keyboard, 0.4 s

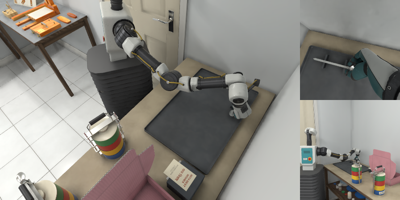R 394 818 580, -1 77 64, 59 52 -61, 7, tips 15 31 124, 16 62 125, 6 43 75, -10 40 66, -21 39 60. Base. Camera 1649, -7 77 63, 100 9 0

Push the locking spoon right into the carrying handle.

> a2 f17 w2 i2 j2 x1
